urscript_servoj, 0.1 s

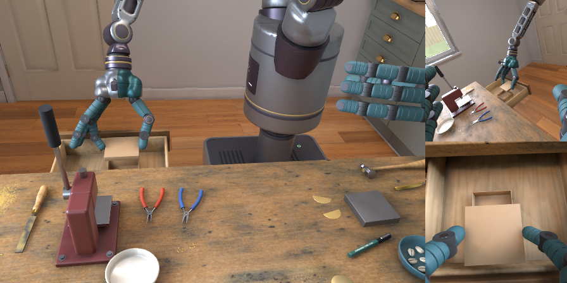R joints -16 74 14 80 -6 21 26, 680 362 714, 2 53 -85, 100 -3 0, 103, tips 0 -72 232, 37 138 225, 0 60 234, -37 142 224. L joints 108 32 0 94 48 115 -89, 123 681 1078, 86 -51 -7, -50 -79 -34, 202, tips 0 120 232, 37 -117 234, 0 -117 234, -37 -117 234. Torso joints 33. Camera 558 1356 1425, -15 -80 -58, -99 14 6
servoj([-0.2713, 1.2975, 0.2372, 1.4006, -0.0984, 0.3668, 0.4459]) # right
rq_move(124) # right
set_thumb([0.000, -0.072, 0.232]) # right
set_index([0.037, 0.138, 0.225]) # right
set_middle([0.000, 0.060, 0.234]) # right
set_ring([-0.037, 0.142, 0.224]) # right
servoj([1.8785, 0.5577, -0.0058, 1.6348, 0.8439, 2.0130, -1.5594]) # left
rq_move(0) # left
set_thumb([0.000, 0.120, 0.232]) # left
set_index([0.037, -0.117, 0.234]) # left
set_middle([0.000, -0.117, 0.234]) # left
set_ring([-0.037, -0.117, 0.234]) # left
set_torso([0.033])

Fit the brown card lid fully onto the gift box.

servoj([-0.2803, 1.3006, 0.2325, 1.3946, -0.0971, 0.3671, 0.4518]) # right
rq_move(143) # right
set_thumb([0.000, -0.068, 0.232]) # right
set_middle([0.000, 0.055, 0.235]) # right
